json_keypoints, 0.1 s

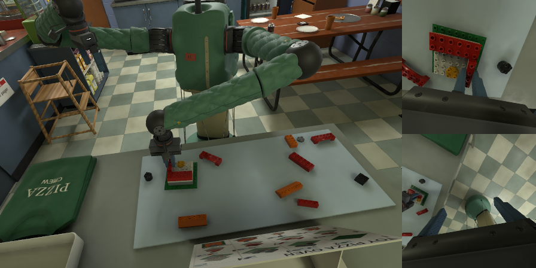R 577 -324 385, 0 0 -100, -52 -85 0, 110. L 776 -1 69, 0 0 -100, 21 -98 0, 14. Base. Camera 1290 279 715, -72 -20 -66, -20 98 -8
{"right": {"points": [576.9, -324.3, 505.2, 611.0, -268.4, 385.5, 543.0, -379.2, 385.0]}, "left": {"points": [776.2, -1.0, 188.8, 779.6, -17.9, 68.9, 772.5, 15.7, 68.8]}, "base": [0.0, 0.0, 0.000]}

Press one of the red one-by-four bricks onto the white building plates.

{"right": {"points": [576.4, -324.6, 505.2, 610.5, -268.6, 385.5, 542.5, -379.4, 384.9]}, "left": {"points": [776.5, -1.2, 181.9, 778.6, -11.2, 61.9, 774.4, 8.7, 61.9]}, "base": [0.1, 0.0, 0.000]}
